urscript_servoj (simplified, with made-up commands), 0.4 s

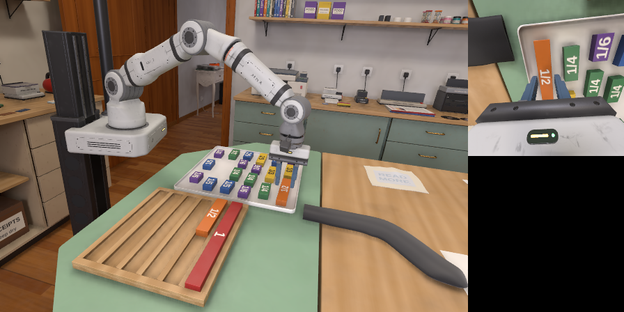R joints 27 58 65 0 58 -104, 673 -311 905, -1 1 -100, -97 22 1, 34. Torso joints 544. Base. Camera 547 -1098 1295, -4 93 -37, 100 6 6
servoj([0.4704, 1.0055, 1.1361, 0.0029, 1.0110, -1.8166])
rq_move(176)
set_torso([0.544])
set_base([0.000, 0.000, 0.0000])

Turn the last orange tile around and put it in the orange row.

servoj([0.4699, 1.0108, 1.1367, 0.0041, 1.0040, -1.8168])
rq_move(153)
set_base([0.000, 0.000, 0.0001])
